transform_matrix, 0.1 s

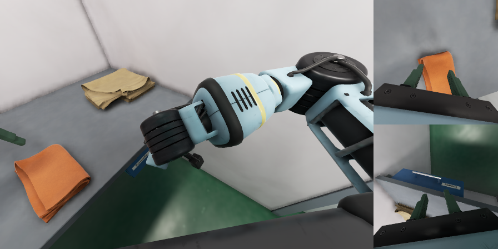R 439 37 892, 48 16 -86, -83 40 -39, 40. L 470 470 934, 19 -1 -98, 37 -93 8, 60. Base. Head -8 48. Camera 215 -11 1235, 66 -9 -74, -14 -99 0
right matrix: -0.280 -0.830 0.483 0.439 -0.902 0.400 0.165 0.037 -0.330 -0.389 -0.860 0.892; gripper: 0.040
left matrix: 0.909 0.370 0.193 0.470 0.379 -0.925 -0.010 0.470 0.175 0.082 -0.981 0.934; gripper: 0.060
base: 0.000 0.000 0.000
head: -0.139 0.838

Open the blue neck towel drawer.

right matrix: -0.157 -0.834 0.529 0.451 -0.928 0.308 0.209 0.026 -0.337 -0.458 -0.823 0.877
left matrix: 0.946 0.263 0.190 0.472 0.274 -0.961 -0.031 0.469 0.174 0.081 -0.981 0.932
